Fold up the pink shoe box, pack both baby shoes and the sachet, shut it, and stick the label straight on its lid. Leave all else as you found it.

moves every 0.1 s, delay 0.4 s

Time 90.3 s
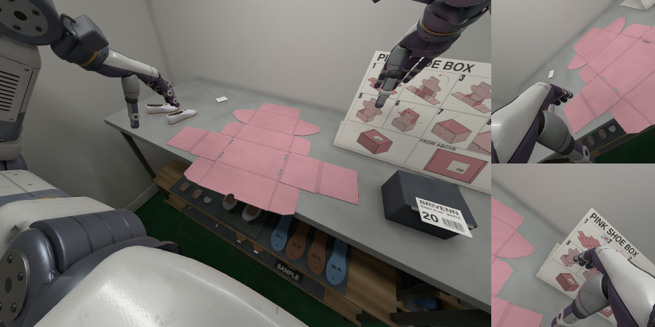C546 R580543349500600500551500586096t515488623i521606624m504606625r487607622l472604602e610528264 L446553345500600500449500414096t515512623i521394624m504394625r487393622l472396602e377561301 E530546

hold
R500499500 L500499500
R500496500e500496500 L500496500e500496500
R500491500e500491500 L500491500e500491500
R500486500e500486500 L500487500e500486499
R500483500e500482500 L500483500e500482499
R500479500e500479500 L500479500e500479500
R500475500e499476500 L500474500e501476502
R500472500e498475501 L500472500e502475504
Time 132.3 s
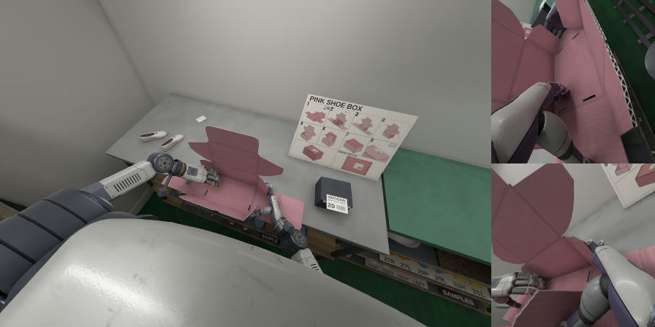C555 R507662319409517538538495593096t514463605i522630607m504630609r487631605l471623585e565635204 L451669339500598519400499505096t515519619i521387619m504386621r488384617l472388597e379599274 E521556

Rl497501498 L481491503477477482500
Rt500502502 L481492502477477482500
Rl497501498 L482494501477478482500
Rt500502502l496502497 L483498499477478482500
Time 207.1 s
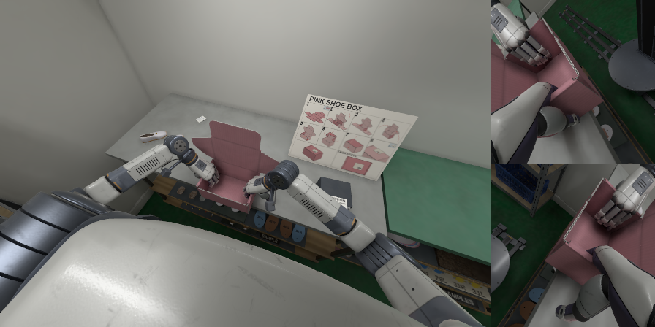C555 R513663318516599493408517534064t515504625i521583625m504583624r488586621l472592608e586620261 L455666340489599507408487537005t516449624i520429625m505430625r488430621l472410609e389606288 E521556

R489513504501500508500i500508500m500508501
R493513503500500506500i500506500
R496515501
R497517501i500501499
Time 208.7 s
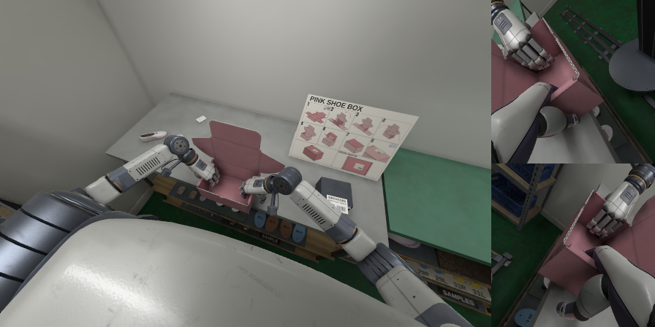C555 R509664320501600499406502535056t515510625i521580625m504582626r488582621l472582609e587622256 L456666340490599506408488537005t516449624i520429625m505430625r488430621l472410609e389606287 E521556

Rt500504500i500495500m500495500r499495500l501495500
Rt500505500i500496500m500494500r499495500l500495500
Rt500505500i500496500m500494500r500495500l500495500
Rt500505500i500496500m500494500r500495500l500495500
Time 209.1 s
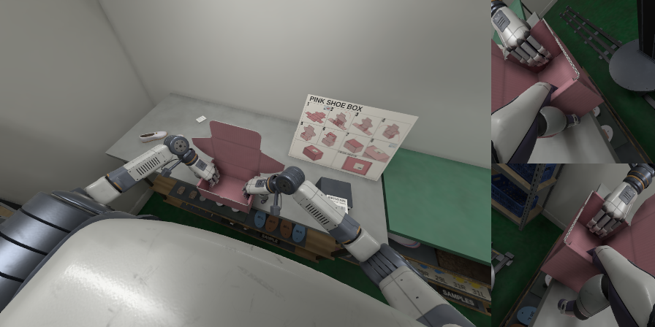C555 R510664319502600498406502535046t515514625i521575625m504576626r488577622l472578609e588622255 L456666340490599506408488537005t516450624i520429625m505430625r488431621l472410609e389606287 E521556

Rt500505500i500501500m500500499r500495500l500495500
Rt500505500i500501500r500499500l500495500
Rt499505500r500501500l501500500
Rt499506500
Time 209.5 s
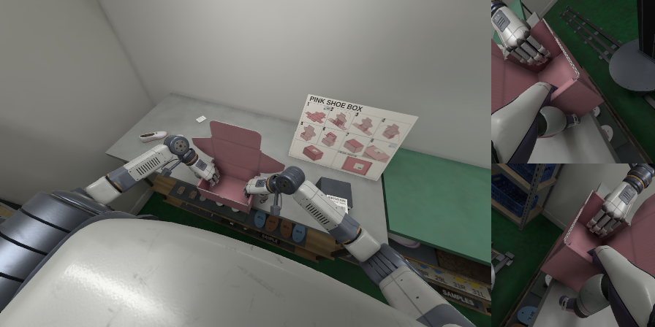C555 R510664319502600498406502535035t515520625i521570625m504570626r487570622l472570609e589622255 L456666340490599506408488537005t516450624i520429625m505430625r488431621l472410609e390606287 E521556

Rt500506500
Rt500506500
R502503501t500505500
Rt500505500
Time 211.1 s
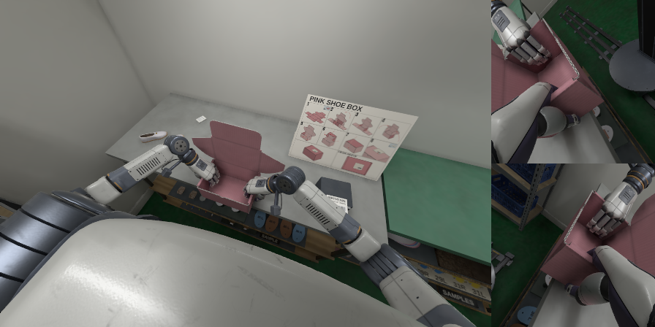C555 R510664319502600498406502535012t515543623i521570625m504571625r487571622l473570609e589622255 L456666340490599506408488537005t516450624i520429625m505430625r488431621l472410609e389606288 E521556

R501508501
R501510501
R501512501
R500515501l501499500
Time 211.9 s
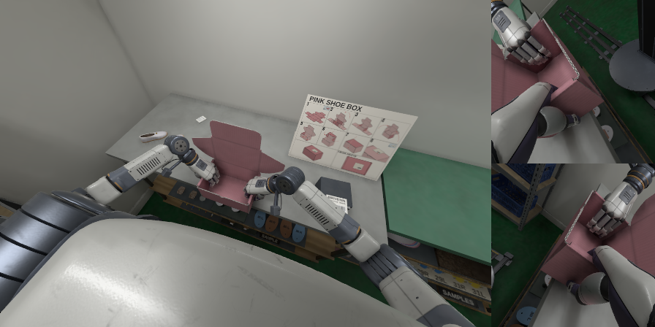C555 R510665320501600499406501535005t516547621i521566625m504568624r488568621l472567609e588622256 L456666340490599506408488536005t516450624i520429625m505430625r488431621l472410609e390607288 E521556

R500524501
Rm500499500r500498500
R501522500t501516493
Rr500498499
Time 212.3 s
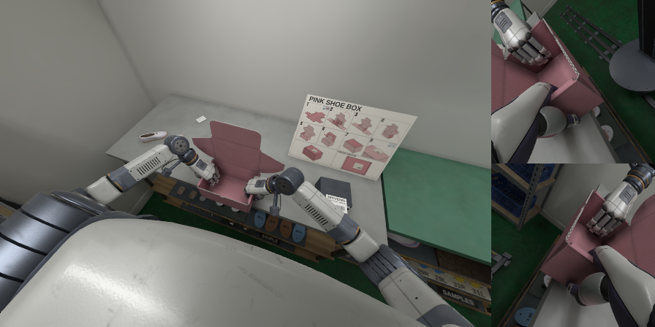C555 R510665320501600500406501535005t516546622i521565624m504566624r488566621l473567609e588623256 L456666341490599506408488536005t516450624i520429625m505430625r488431621l472410609e390607289 E521556

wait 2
R500517500t500509497i500497499r500499500l500501500 L497511501
R499511501t500501500i500500501r500500501l501500500 L498508500498499499500
R498506502t500498500i500502500m500502500r500502500l500502500 L499506500499500499500
R498501503t500496500i500504500m500505500r500505500l501504500 L500503500499500499500
R499493505t500483501i500511500m500511501r500510500l501511500 L502501503499500499500
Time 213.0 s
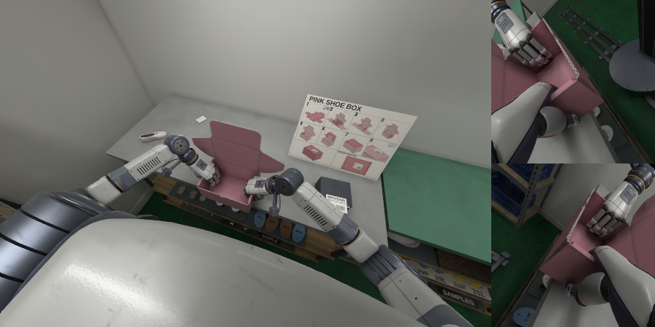C555 R509666321501600501406500535005t516544622i521564624m504566624r488565621l472567609e587623256 L456666341490599506408488536005t516450624i520429625m505430625r488431621l472410609e390607289 E521556

R502485509t499466501i500521501m500517502r500515501l500517500 L504499507i500503499
R507477516i500516501m500515501r500513500l500515500 L508498514500500499500m500506498
R512473521t499482500i500508500m500507500r500510500 L512497520t501481491i500505499m500507498
R515471527t500496500m500502500 L516497527t500482492
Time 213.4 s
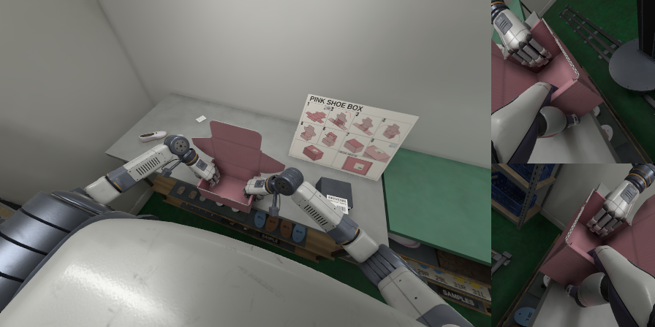C555 R509665319502600500406501535011t516541623i521566624m504568624r488567621l472568610e588623255 L456665339489599507408487537005t516450624i520429625m505430625r488431621l473410609e389606287 E521556

R517471531 L517499531
R518472533t500501500 L518500534
R519474534i500501500 L518500534
R520477536 L520500536
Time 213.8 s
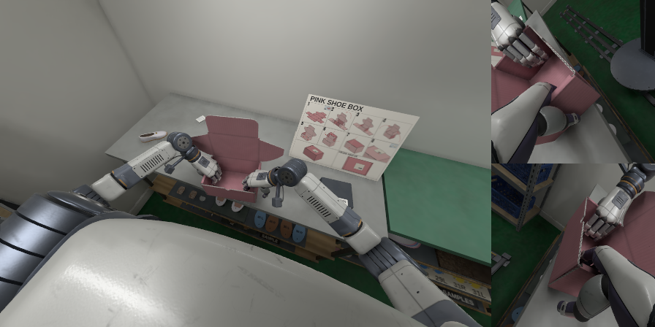C555 R512658324501600498407501536060t515509624i521584625m504584625r488582622l472586610e589620259 L459665343489599506408488537005t517448623i520427625m504430625r488432621l473410609e393608290 E521556

R521482537 L520501536
R520487534 L519501535t499483492
R517491531 L517501531
R513494523t500499500 L513502523
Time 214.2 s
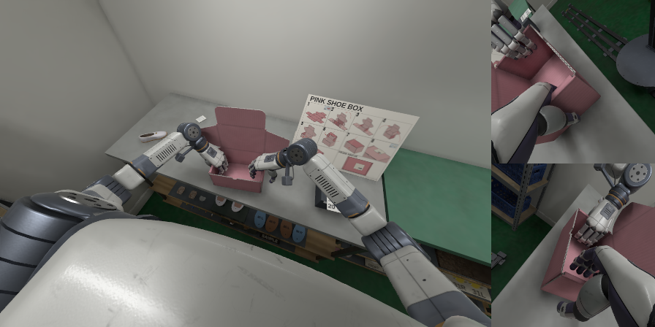C555 R519647336501600498407501535059t515510624i521584625m504584625r488585622l472587610e590613267 L466664356489599506408488537005t517448623i520427625m504430625r488432621l473410609e403611300 E521556

R508496515 L508504514
R504498506 L504503507
hold
hold
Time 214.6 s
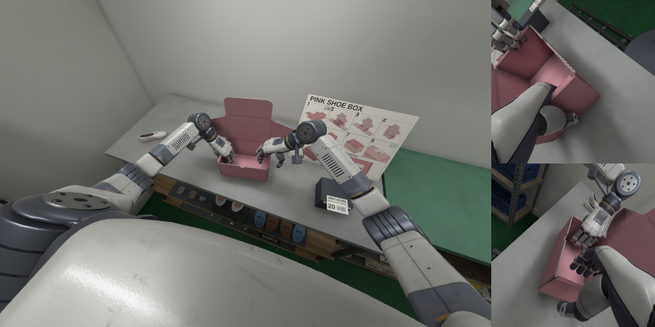C555 R526641349500600498406501535059t515510624i521584625m504584625r488585622l472587610e589606275 L473665369489599506408488537005t517448623i520427625m504430625r488432621l473410609e415611310 E521556

Lt498483492
hold
hold
hold
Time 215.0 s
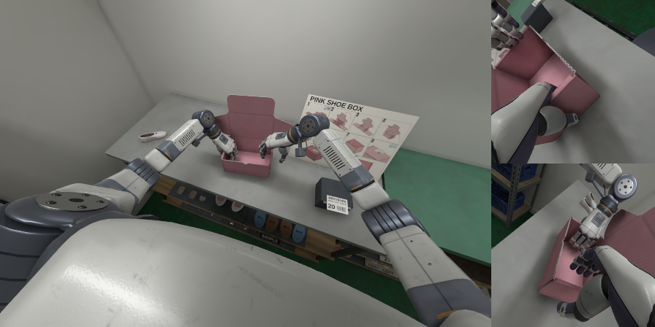C555 R528640354500600498407501535060t515509624i521584625m504584625r488585622l472587610e589604278 L475665373489599506408488537005t517448623i520427625m504430625r488432621l473410609e419611313 E521556

R499500499
hold
R500500499
hold
Lt497484492m500507498
hold
L500499501500502500500
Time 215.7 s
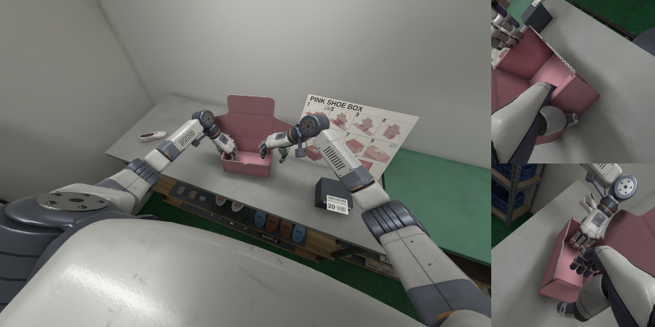C555 R528640353500600498407501536060t515509624i521584625m504584625r488585622l472587610e589604278 L475665373489599506408488537005t517448623i520427625m504430625r488432621l473410609e419611313 E521556

L500497502500506500500
L501496503500509500500
L501497503500511499500
L501500504500511499500
L501503503500510500500
L501504502500507500500
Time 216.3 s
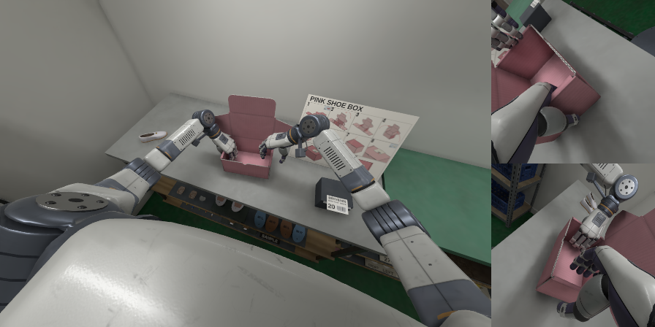C555 R528640353501600498407501536060t515509624i521584625m504584625r488585622l472587610e589605277 L475665373489599507410487541005t516449623i520428625m504430625r488432621l473410609e420610314 E521556

hold
hold
hold
hold
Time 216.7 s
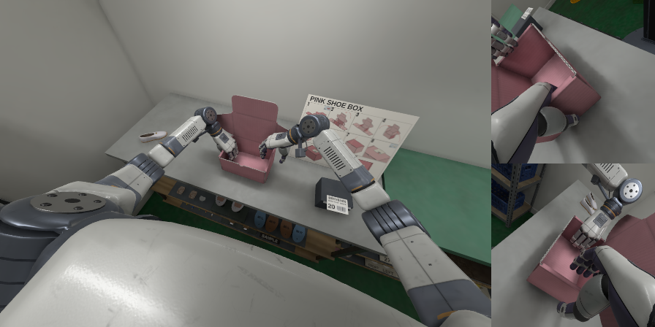C555 R528640353501600498407501536060t515509624i521584625m504584625r488585622l472587610e589605277 L476665375491599508416488553005t516449623i520428625m504430625r488432621l473410609e423609317 E521556

hold
L500500499
hold
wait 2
R506495496504506502500 Lt498492496i500503499m500504499
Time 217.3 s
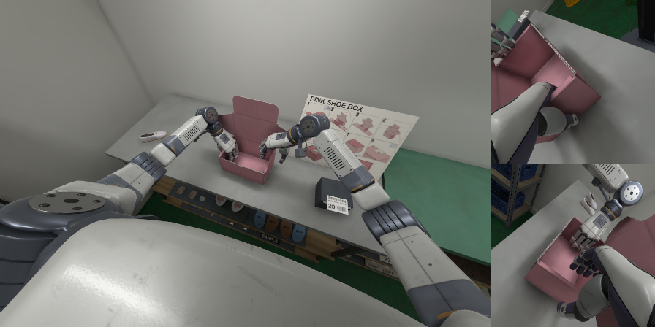C555 R528640353500600498407501536060t515509624i521584625m504584625r488585622l472587610e589605277 L476665375491599508417488554005t516448623i520428625m504430625r488432621l473410609e423609317 E521556

R512488491508513505500 Lt500501500i500501500m500501500
R521480485513521508500 Lt500502500i500498500m500498500r500498500l500498499
R525475481517526510500 L500498499t500504499i500495500m500495500r500495500l500496498
R527473479520529511500 L500487497499498499500t499516499i500489500m500489500r500489500l500492497
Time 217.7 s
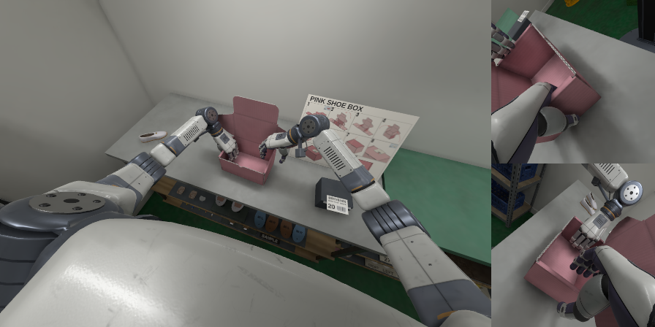C555 R528640353500600498407501536060t515509624i521584625m504584625r488585622l472587610e589605277 L476665375491599508417488554005t516449623i520428625m504430625r488432621l473410609e423609317 E521556

R526473478520530512500 L501472495498495498500t498541498i500478501m500481501r500482501l499479489
R525473479520531512500e500530435 L501453494497491496500t499544501i501470499m500472501r500471501l498472482
R524474480520531512500e484533436 L500442493496488495500t499538501i501477497m500474500r500474501
R523474480521531512500e468535438 L489446498497479496500m500486499r500485499l500492493
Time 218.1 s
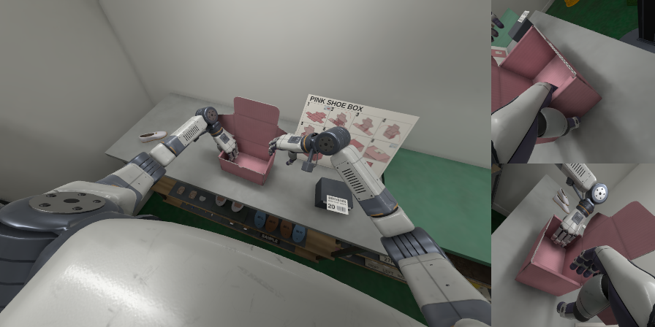C555 R536632348492598518421483559060t515509624i521584625m504584625r488585622l472587610e598611263 L476665374491599508417488554013t516453623i520424625m504427625r488429621l473410609e423609317 E521556

R524474480521531512500e452535440 L477458504497470497500i500501500m500499499r500499499l501500500
R524474480521531512500 L466476510498464499500i500503501m500506500r500504499l500504504
R524475481520531511500 L462487514499462500500i500503500m500506500l500506505
R522478483517529510500e429519461 L460493516500461501500i501500499l500508506
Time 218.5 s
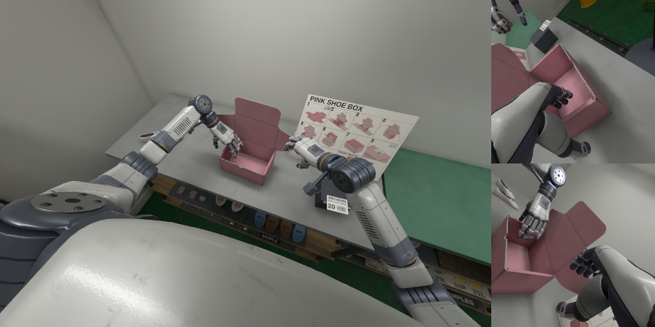C555 R546621341490588547455454576060t515509624i521584625m504584625r488585622l472587610e600622238 L476647372495600504410494544090t515500625i521394624m504397626r488398622l471382592e418607316 E521556

R520481486514524508500e445509473 L460493516500461501500l500509506e475499477
R514488491509515505500e470503485 L461494516500461501500
R508495496505508503500e485501492 L462495516500461501500l500507505
R503499499e495501498 L462498516500462501500l500506504
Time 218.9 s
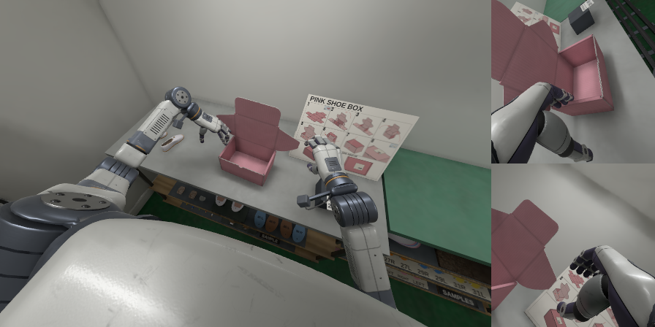C555 R556609334504569573499427569060t515509624i521584625m504584625r488585622l472587610e572635213 L462637377496600499401495491088t515505625i521402627m504401625r488401621l472389597e403604308 E521556

Re498500500 L463500515500462500500
L464503514500461500500l501504502
L466504513499461500500
L468506513499461500500
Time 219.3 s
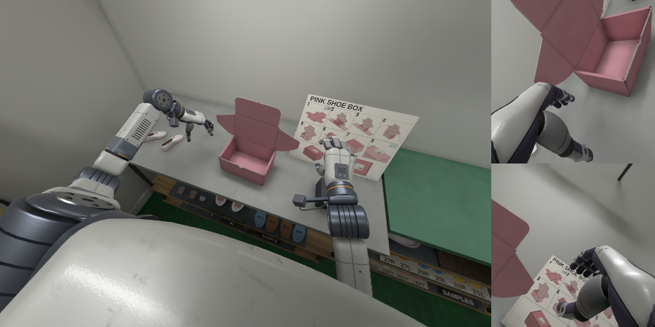C555 R560605331511562577512422561060t515509624i521584625m504584625r488585622l472587610e565636209 L446635383496600497418495443088t515505625i521403627m504402625r488401621l472397603e395604300 E521556

L470506513499462500500
L470506512499462501500
L470505512499461501500
L470505512499461501500
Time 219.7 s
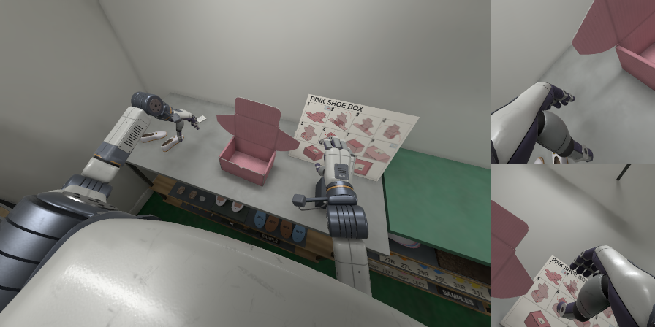C555 R560605331511562577512422561060t515509624i521584625m504584625r488585622l472587610e565636209 L433636388499600494457494410088t515505625i521403627m504402625r488401621l472401605e393605295 E521556

L471505512499461500500
L470505512499461500500
L470506512499461500500
L469506512499461501500
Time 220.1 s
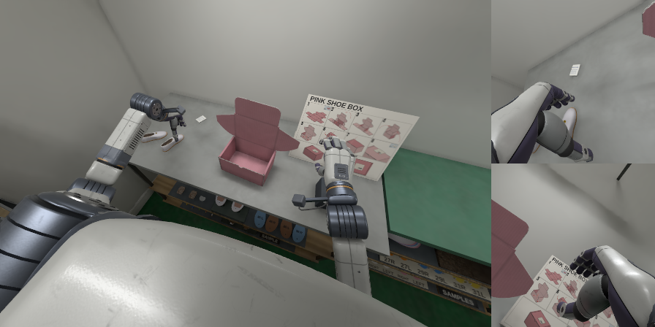C555 R560605331511563577512422561060t515509624i521584625m504584625r488585622l472587610e564636209 L423638392501600493501493400088t515505625i521403627m504402625r488401621l472401605e395607295 E521556

L469507512499462501500
L472512511499467501500
L477517510499474500500
L487517506499485500500
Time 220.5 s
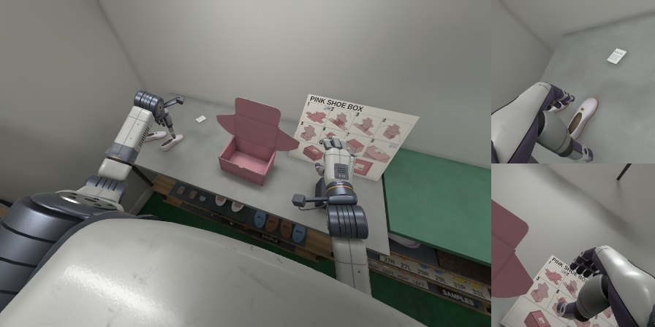C555 R560605331511563577512422561060t515509624i521584625m504584625r488585622l472587610e564636209 L411640397506600494550492414088t515505625i521403627m504402625r488401621l472401605e400609299 E521556

L495513502
L500507500500499501500
hold
hold
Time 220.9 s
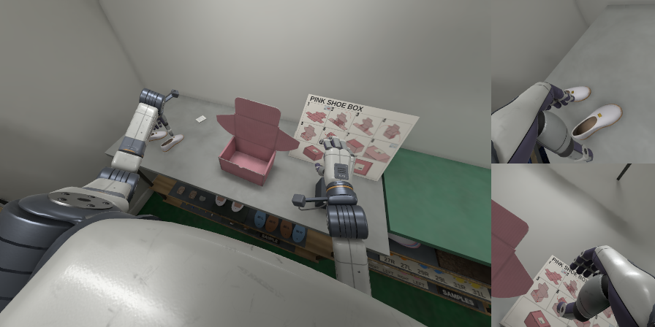C555 R560605331511563577512422561060t515509624i521584625m504584625r488585622l472587610e564636209 L401645401508600495581491442088t515505625i521403627m504402625r488401621l472401605e407610306 E521556

L500500500
hold
L500506500t500496500i500498499m500505500r500506500l500497498
L500516499500501500500i500498499
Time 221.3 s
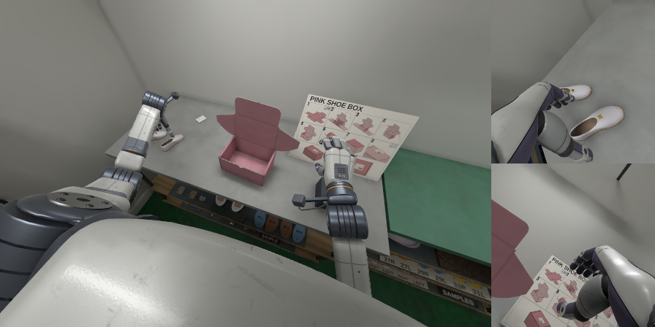C555 R560605331511563577512422561060t515509624i521584625m504584625r488585622l472587610e564636209 L400647401507600495582491444088t515505625i521403627m504402625r488401621l472401605e409610307 E521556

L500526499500502500500t500496500m500505500r500506500
L499531499500503500500t500496500i500496498m500505500r500506500l499497499
L499529500t500496500i500496498m500505500r500506500
L499525499t500496500i500491498m500505500r500506500l500495497
L499520500t500496500m500505500r500506500
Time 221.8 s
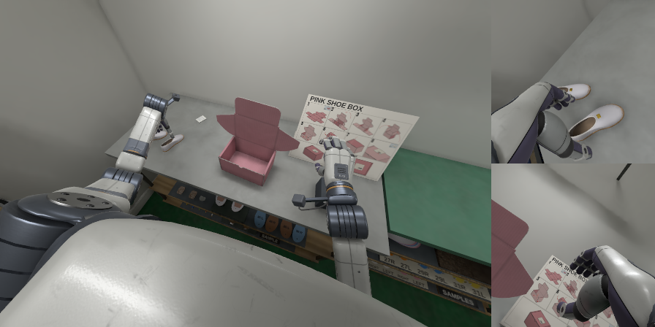C555 R560605331511563577512422561060t515509624i521584625m504584625r488585622l472587610e564636209 L400652401507600495581491443080t515501625i521405627m504406625r488407621l472399603e409611306 E521556

L500518500t500496500m500505500r500506500
L500514500m500505500r500505500
Lt500497500m500505500r500505500
L500502500t500497500m500505500r500505500
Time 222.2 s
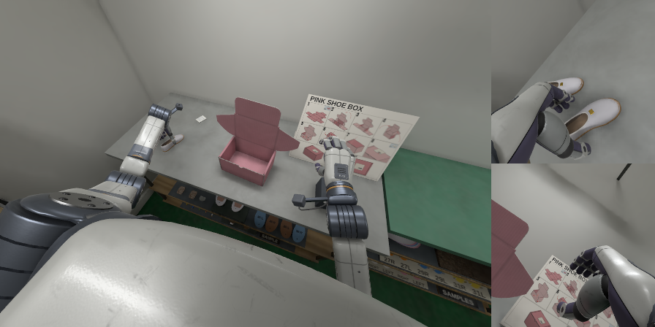C555 R560605331511563577512422561060t515509624i521584625m504584625r488585622l472587610e564636209 L400662401507600495580491441075t515497625i521402627m504412625r488413621l472395602e411613305 E521556

Lt500497500m500505500r500505500
Lt500497500m500505500r500505500
Lt500497500m500505500r500504500
Lt500497500m500505500r500504500
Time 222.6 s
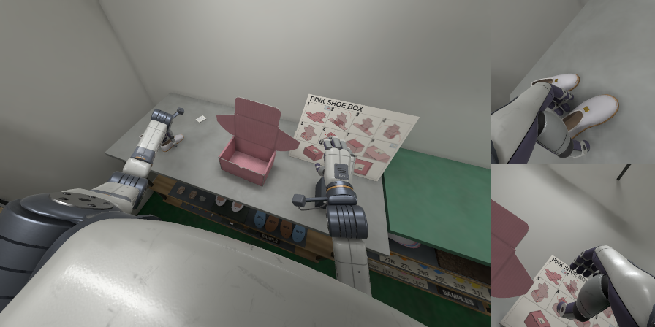C555 R560605331511563577512422561060t515509624i521584625m504584625r488585622l472587610e564636209 L400666401507600495580491441069t515492625i521398625m504419625r488421621l473395602e412614304 E521556

Lt500497500m500505500r500504500
Lt500497500m500505500r499504500
Lt500497500m500505500r499504500
Lt500497500m500505500r500504500
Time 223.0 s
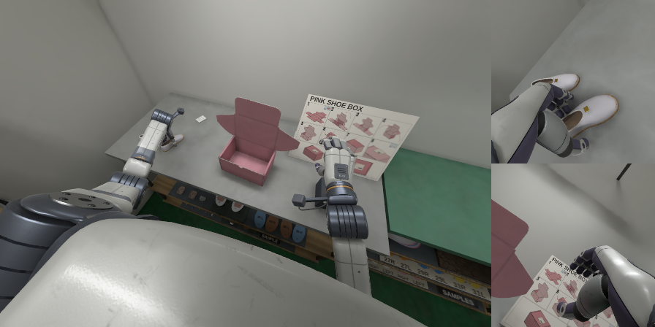C555 R560605331511563577512422561060t515509624i521584625m504584625r488585622l472587610e564636209 L400666401507600495580491441063t515490625i521398625m504424625r488426621l473395602e412614304 E521556

Lt500497500m500505500r500504500
Lt500497500m500505500r500504500
Lt500497500m500505500r500504500
Lt500497500m500505500r500504500
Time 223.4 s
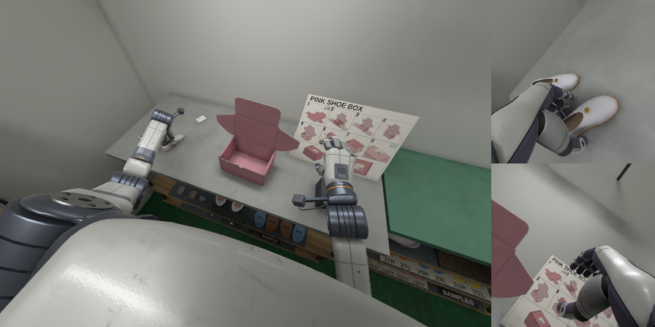C555 R560605331511563577512422561060t515509624i521584625m504584625r488585622l472587610e564636209 L400666401507600495580491441057t515486625i521398625m504430625r487430621l472395602e412614304 E521556

Lt500497500m500505500r500504500
Lt500500499i500499500m500501500r500491501l500501501
Lt500494499i500502501m500501499r500485500
Lt501488498i500505501m500502498r500486500
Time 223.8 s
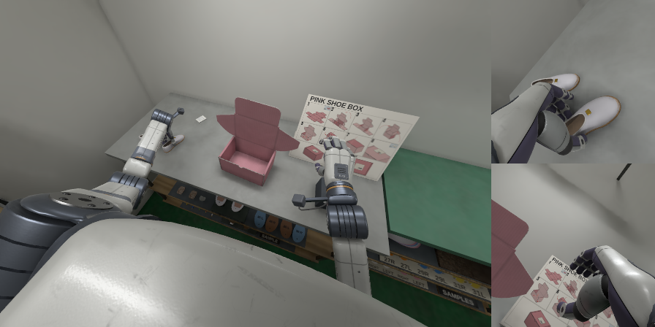C555 R560605331511563577512422561060t515509624i521584625m504584625r488585622l472587610e564636209 L400666401507600495580491441051t515483625i521398625m504436625r488435621l472395602e412614304 E521556

Lt501487498i500507502m500503498
Lt500489498i500504501m500506498r500499500
Li500501500m501508497
Lt499493499m501509497
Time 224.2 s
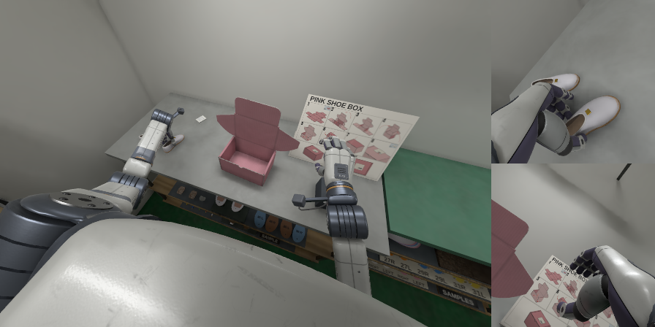C555 R560605331511563577512422561060t515509624i521584625m504584625r488585622l472587610e564636209 L400666401507600495580491441049t515482624i521399626m504437626r488426622l472396602e412614304 E521556

Lt499492499i500501500m501509497r500501500
Lm500509497
Li500501500r500501500
hold
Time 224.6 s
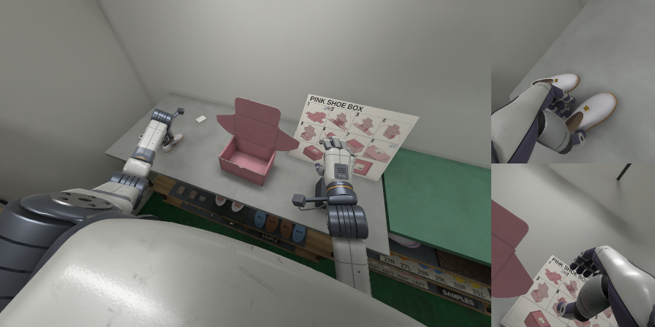C555 R560605331511563577512422561060t515509624i521584625m504584625r488585622l472587610e564636209 L400666401507600495580491441041t516477624i521406627m504436626r488423622l472396602e412614305 E521556

hold
L500488500t498491498m501509497r500501500
L500476500500501500500
L503464499500502500500
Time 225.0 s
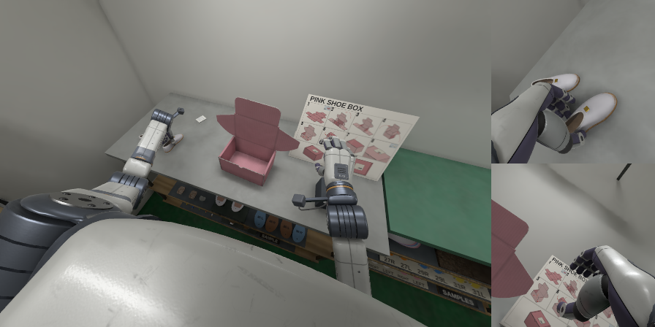C555 R560605331511563577512422561060t515509624i521584625m504584625r488585622l472587610e564636209 L400666401507600495580491441041t516477624i521407627m504437626r488424622l472396602e412614304 E521556

L509462497499506500500
L524465492499516500500
L538471487498526499500
L549477482498533499500e485500485
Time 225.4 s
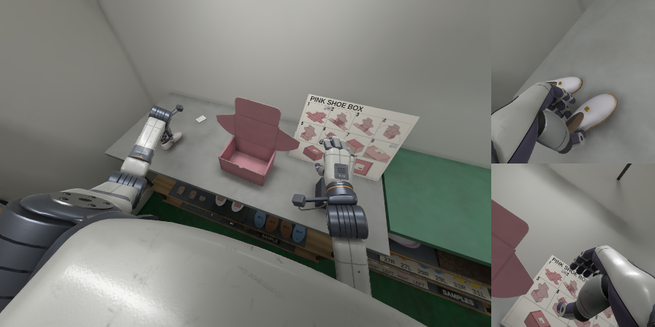C555 R560605331511563577512422561060t515509624i521584625m504584625r488585622l472587610e564636209 L400661400507600495580492441040t516477624i521407627m504437626r488425622l472396602e411613304 E521556

L553478482498536499500e486498488
L554479482498538499500e488496492
L554480482497537498500e492496497
L555482481497537498500
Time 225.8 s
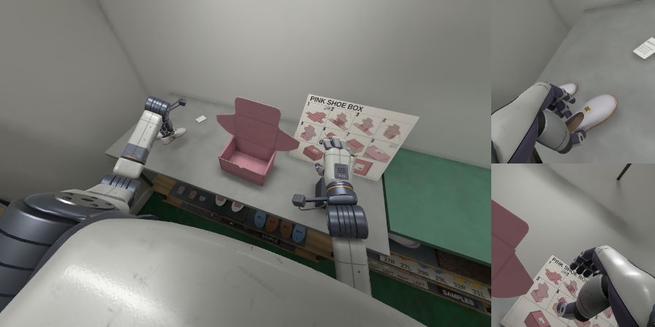C555 R560605331511563577512422561060t515509624i521584625m504584625r488585622l472587610e564636209 L413647396505599491560490420040t516477624i521407627m504437626r488425622l472396602e406613300 E521556

L558482480498536499500
L560485479498532499500
L560489478498527499500t498491498i500501500m500510496
L561494477498522499500
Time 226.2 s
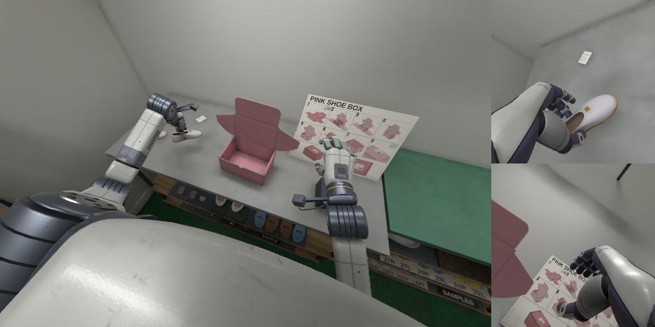C555 R560605331511563577512422561060t515509624i521584625m504584625r488585622l472587610e564636209 L431640390501599487521487403040t516477624i521407627m504437626r488425622l472396602e403611299 E521556

L560497477499518499500
L558499478499515500500
L557500478499514500500
L557500478499514500500
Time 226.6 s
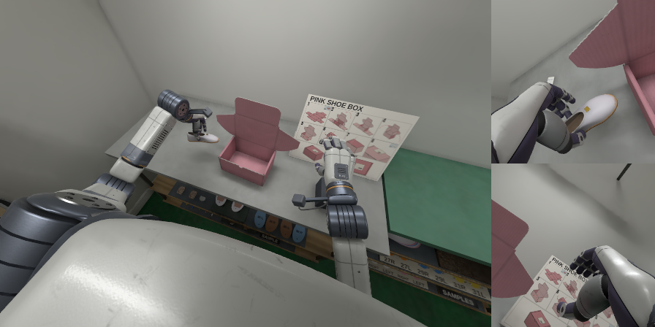C555 R560605331511563577512422561060t515509624i521584625m504584625r488585622l472587610e564636209 L456634380496599485477485404040t515477624i521408627m503437626r488425622l472396602e406612302 E521556

L558500477499514499500
L556500477499514500500
L554500478499513500500
L544500483499511500500t497492499m501511496
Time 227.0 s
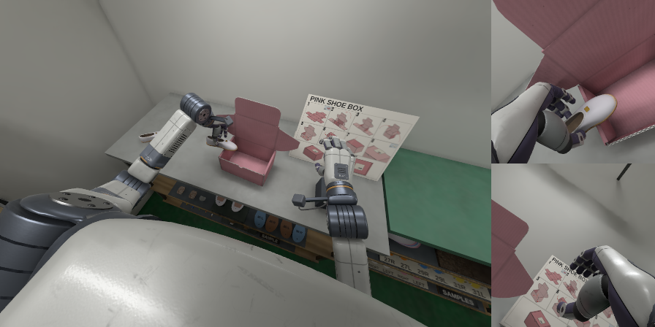C555 R560605331511563577512422561060t515509624i521584625m504584625r488585622l472587610e564636209 L475634372493599486461484409040t515477624i521408627m503437626r488425622l472396602e412614305 E521556

L532500488499507500500
L516500494500504500500
Lt498489498r500501500
L500500499500500499500
